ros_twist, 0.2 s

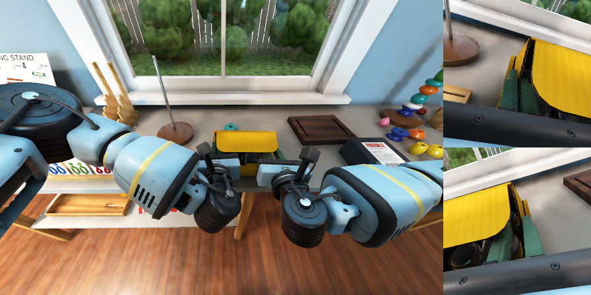R 522 -142 108, 98 -1 -21, -2 -100 -4, 17. L 545 15 101, 98 3 -20, 4 -100 5, 2. Base. Head 0 46. Camera 228 0 421, 70 0 -72, 0 -100 0

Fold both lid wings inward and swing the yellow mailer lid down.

right_twist: {linear: {x: 0.010, y: -0.136, z: 0.077}, angular: {x: -0.04, y: 0.94, z: -0.04}}
right_gripper: {position: 0.024}
left_twist: {linear: {x: 0.000, y: 0.000, z: 0.000}, angular: {x: 0.00, y: 0.00, z: 0.00}}
left_gripper: {position: 0.000}
cmd_vel: {linear: {x: 0.000, y: 0.000}, angular: {z: 0.00}}
head: {pan: 0.00, tilt: 0.00}
